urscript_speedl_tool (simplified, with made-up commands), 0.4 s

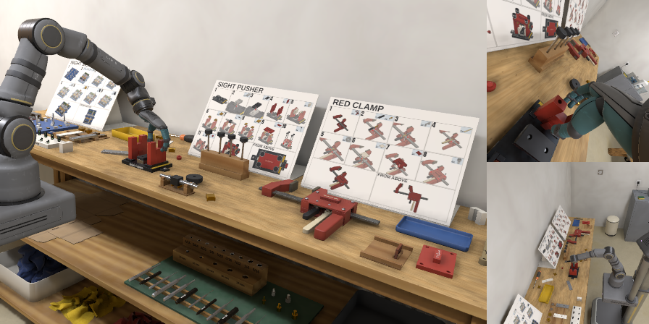R -249 348 1286, -1 100 0, 82 1 -58, 44, tips 12 11 105, 20 68 106, 6 68 105. Base. Camera 422, 2 28 96, 100 -7 0

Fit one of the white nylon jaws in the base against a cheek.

speedl(in_tool([-0.006, -0.014, -0.094, 0.00, 0.05, -0.34]), a=5)
rq_move(73)
set_thumb([0.000, -0.003, 0.000])
set_index([0.000, 0.004, 0.000])
set_middle([0.000, 0.004, 0.000])
set_base([0.000, 0.000, 0.000])
